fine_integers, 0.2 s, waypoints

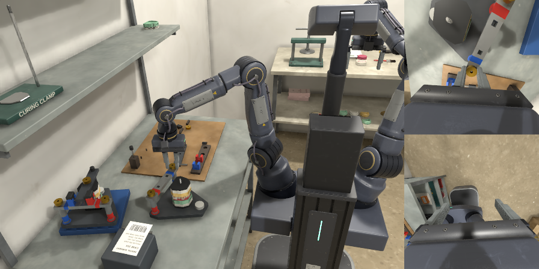R 418 -153 311, 0 0 -100, 0 -100 0, 110. L -122 519 114, 0 0 -100, -18 98 0, 24. Base. Camera -953 124 799, 81 26 -53, 27 -96 -7
41785,-15295,31116,31412,-1,-25,11000,-12234,51927,11350,2902,-31275,-4,2438,0,0,0

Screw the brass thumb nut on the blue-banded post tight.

41769,-15299,31123,31417,0,-15,11000,-12210,51959,11330,-948,-31387,3,1834,1,-2,-2
